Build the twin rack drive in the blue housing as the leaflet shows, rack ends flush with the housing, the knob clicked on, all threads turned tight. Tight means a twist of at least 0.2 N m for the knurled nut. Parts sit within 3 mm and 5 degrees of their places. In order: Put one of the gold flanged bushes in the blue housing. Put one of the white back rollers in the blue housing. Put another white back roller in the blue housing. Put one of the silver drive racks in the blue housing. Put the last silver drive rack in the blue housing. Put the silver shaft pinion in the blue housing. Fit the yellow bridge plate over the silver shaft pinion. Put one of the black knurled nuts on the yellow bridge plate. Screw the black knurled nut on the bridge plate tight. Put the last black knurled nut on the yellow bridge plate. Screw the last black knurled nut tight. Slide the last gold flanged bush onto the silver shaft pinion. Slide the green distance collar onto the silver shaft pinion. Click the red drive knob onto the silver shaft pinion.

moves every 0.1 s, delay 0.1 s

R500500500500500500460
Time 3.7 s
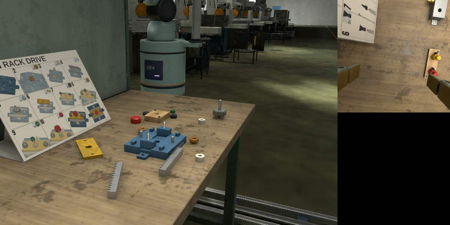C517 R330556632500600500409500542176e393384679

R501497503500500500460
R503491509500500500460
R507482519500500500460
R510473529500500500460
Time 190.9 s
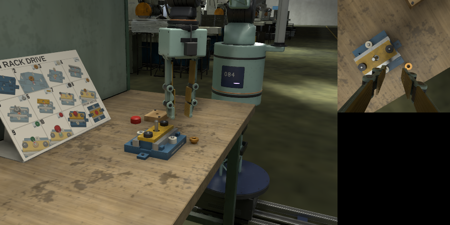C517 R512569481499600498588502548046e547414570

R526531515502462499500
R516528509502465499500
R506521505502474499500
R501514501501484499500
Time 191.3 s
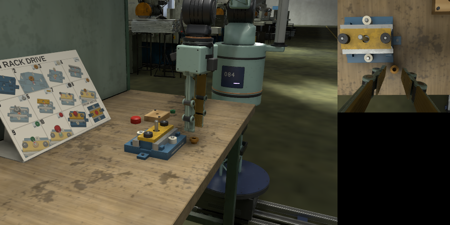C517 R522581487499600500550501587046e552414568

R500506499500493499500
hold
hold
hold
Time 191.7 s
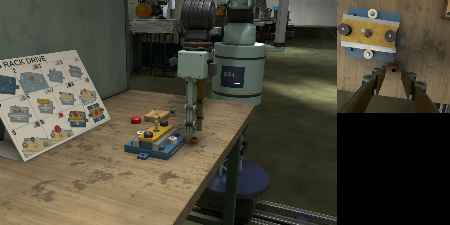C517 R522584487500600500541500591046e551417566

R500504500
R501508500
R501513499
R500513500
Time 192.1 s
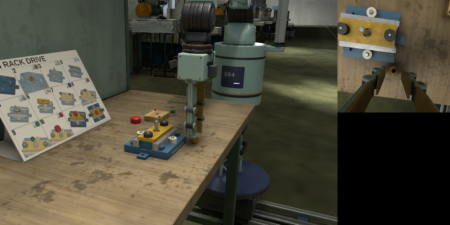C517 R522586487500600500541500591046e551418566

R500510500
R500506500
hold
hold
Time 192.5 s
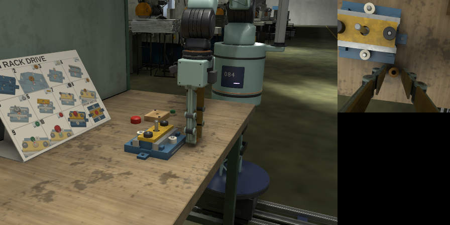C517 R522590487500600500541500591046e550421564

hold
R500500500500500500473
hold
hold
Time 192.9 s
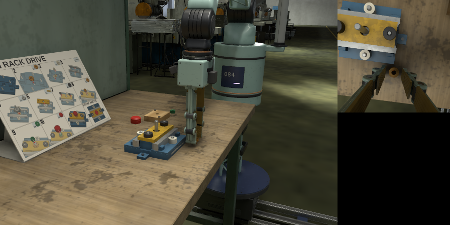C517 R522590487500600500541500591046e550421564

hold
hold
hold
hold
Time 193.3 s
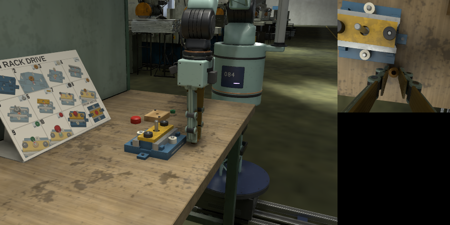C517 R522590487500600500541500591029e550421564

hold
R500492500
R499482500
R496468499
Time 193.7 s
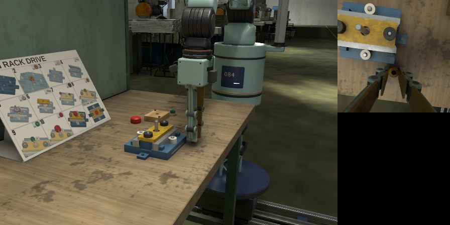C517 R522588487500600500541500591029e551420565

R490459497
R476456494
R461459490
R450470487
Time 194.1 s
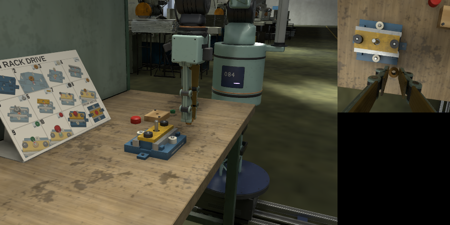C517 R515571485499600499541501591029e550412570

R448479486
R455492487
R465503490
R481510495
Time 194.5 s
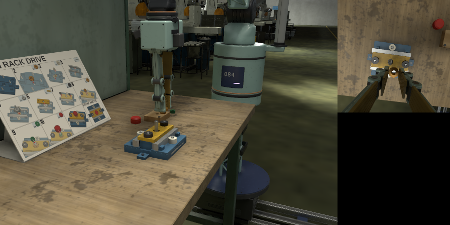C517 R495563480502600501542498591029e539417571

R493511499
R499507500
hold
hold
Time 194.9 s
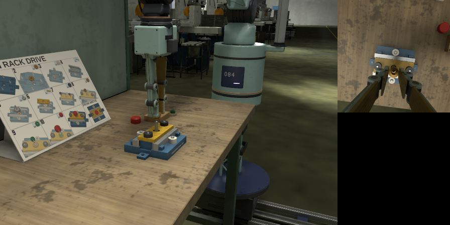C517 R492567479500600500542500591029e536421570

hold
R500501500
R500503500
R500504500
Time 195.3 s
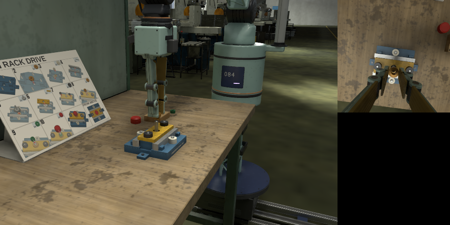C517 R492567479500600500542500591029e536421570

R500505500
R500505500
R500505500
R500505500
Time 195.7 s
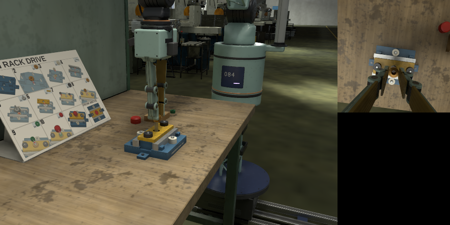C517 R492569479500600500541500591029e536423570

R500505500
R500505500
R500505500
R500505500
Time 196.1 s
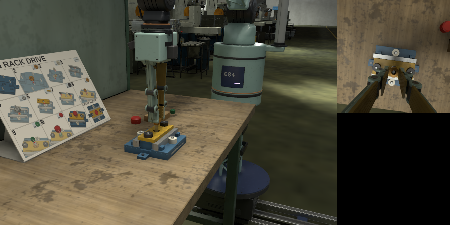C517 R492571479500600500542500591029e536424569

R500505500
R500505500
R500505500
R500505500
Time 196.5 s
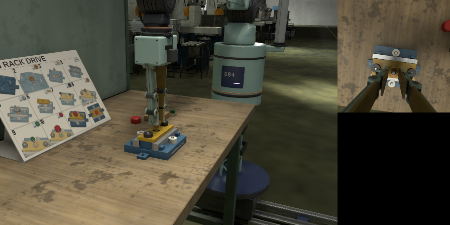C517 R492574479500600500542500591029e535425568

R501505500
R500505500
R500506500
R500506500
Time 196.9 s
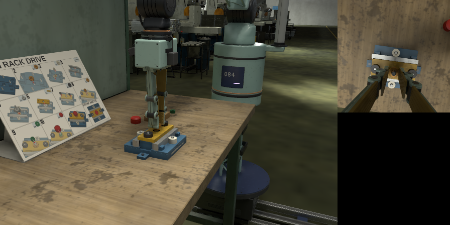C517 R492576479500600500541500591029e535427568

R500505500
R500505500
R500505500
R500504500
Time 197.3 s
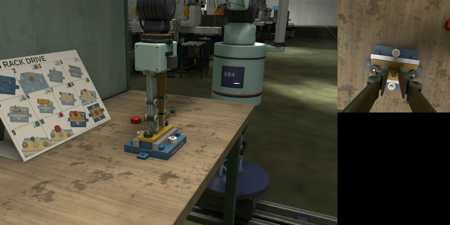C517 R492578479500600500542500591029e535428567

hold
hold
R500501500500500500511
hold
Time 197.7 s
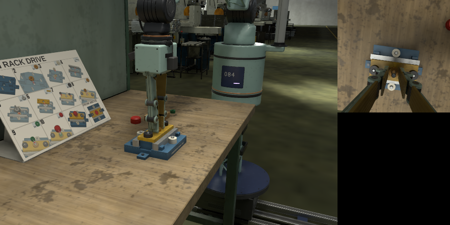C517 R492579479500600500542500591029e535428567

hold
hold
hold
hold
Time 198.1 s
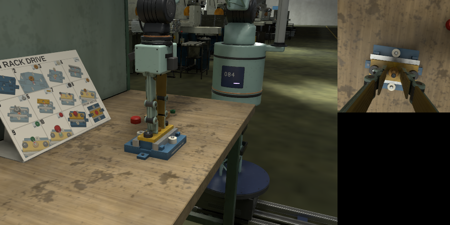C517 R492579479500600500542500591040e535429567

R500492500500500500497
R500483502
R502473512500500500497
R504470526
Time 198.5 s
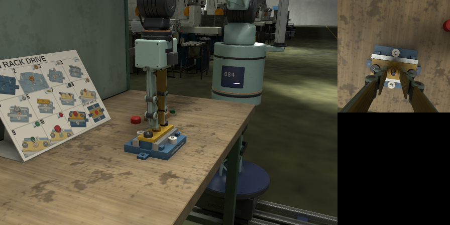C517 R492574480500600500541500591037e535426568

R506477542
R508490555
R509503561
R510508562
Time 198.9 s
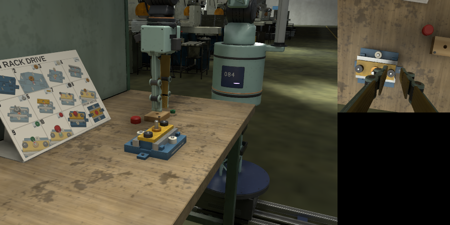C517 R495567499499600498541502591037e537408578

R510510562
R509510562
R509509562
R509510562
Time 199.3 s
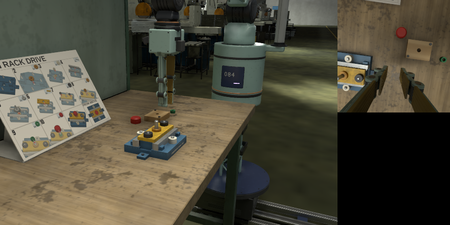C517 R499571525499600498541503591037e536395589

R510510561
R510511561
R509511561
R508513557
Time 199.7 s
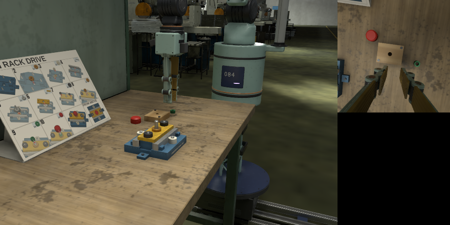C517 R504576552499600498541502591037e534387598

R507516545
R505520531
R502519516
R501514506
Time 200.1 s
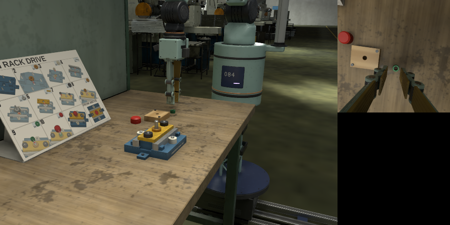C517 R506583569500600498542502591037e529386602

R501507500
hold
hold
hold
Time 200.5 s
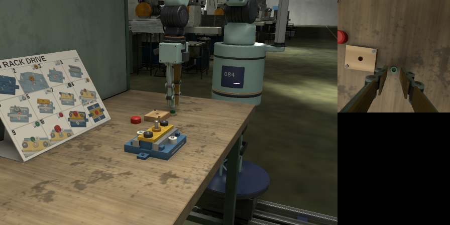C517 R506585570500600500541500591037e528389600

R499505500
R499509501
R499513500
R500514500
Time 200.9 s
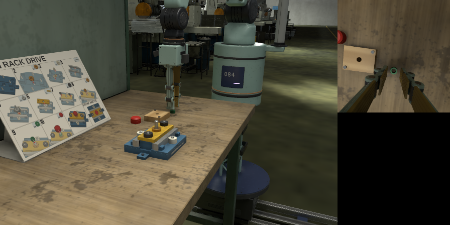C517 R506588570500600500541500591037e527390599

R500511500
R500507500
R500502500
hold
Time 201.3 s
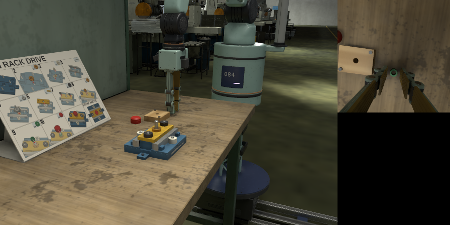C517 R506592570500600500542500591037e525394596

hold
hold
R500500500500500500474
hold
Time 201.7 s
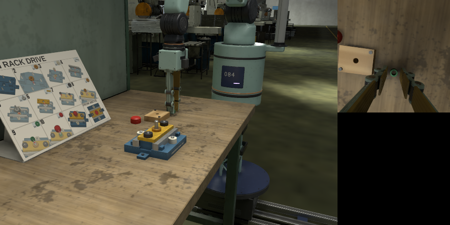C517 R506592570500600500542500591037e525394596

hold
hold
hold
hold
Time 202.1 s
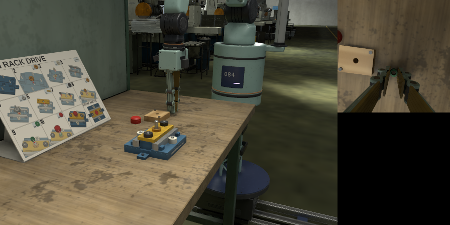C517 R506592570500600500542500591021e525394596

hold
hold
R500492499
R499484497
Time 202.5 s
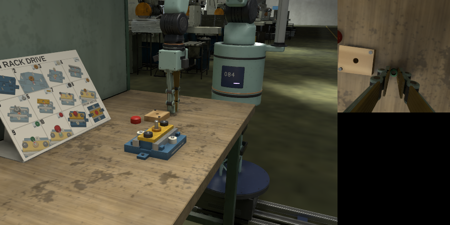C517 R506592570500600500542500591021e525394596

R498475485
R495473469
R493475454501499499500
R492481446500498500500
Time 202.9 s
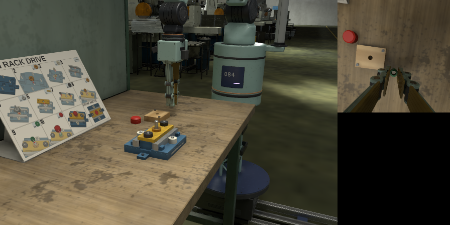C517 R505581561500600500541500591021e530388599

R491486441499498500500
R491487440
R491487439498498500500
R491488440
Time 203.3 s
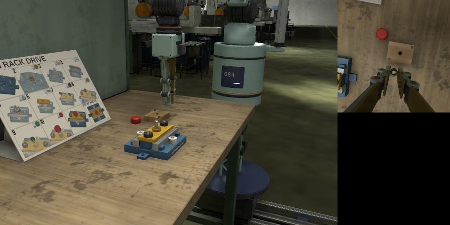C517 R501574536501600502539498592021e534392593

R491488440498498501500
R491488440
R491489440498499501500
R491489440497498501500
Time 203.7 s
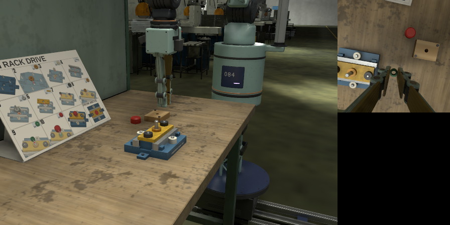C517 R497568510501600502537498593021e536400584

R491490440497498501500
R491492443
R493500453498499500500
R495509465497498501500
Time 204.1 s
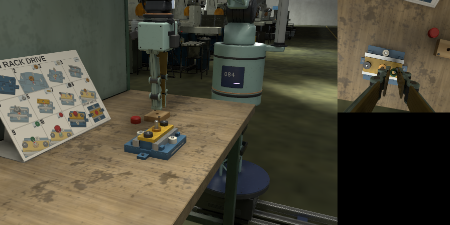C517 R493564486501600503535497594021e537414574

R497514480
R498512493497499501500
R499507500
hold
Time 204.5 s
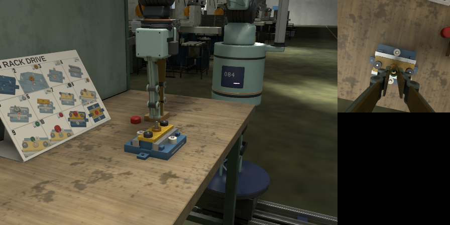C517 R492568479500600501533500594021e536423569

R500501501
hold
hold
hold
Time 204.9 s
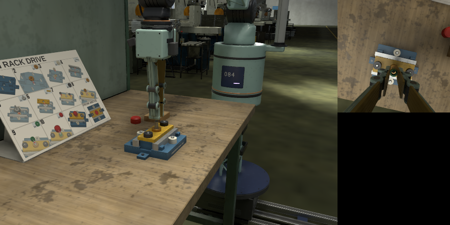C517 R492569479500600500533500594021e536422570

R500501500
R500503500
R500504500
R500505499
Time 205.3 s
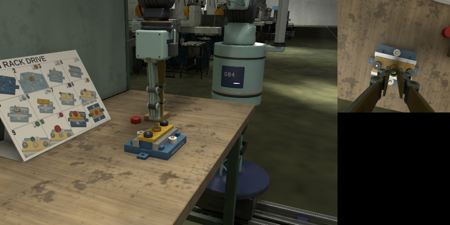C517 R492570479500600500533500594021e536423570

R500505500
R500505500
R500505500
R500505500
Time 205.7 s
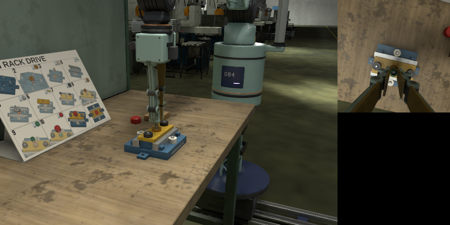C517 R492572479500600500533500594021e536424569

R500506500
R500505500
R500505500
R500505500
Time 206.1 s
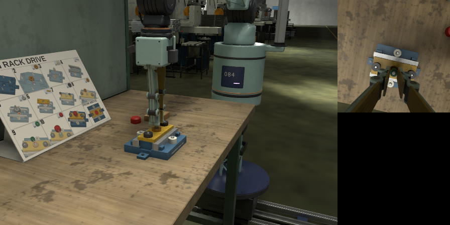C517 R492574479500600500533500594021e535426568

R500506500
R500506500
R500504500
R500502500
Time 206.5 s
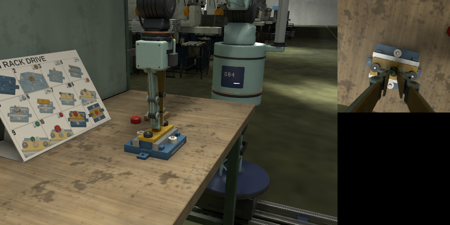C517 R492576479500600500533500594021e535427568

hold
hold
R500501500500500500511
hold
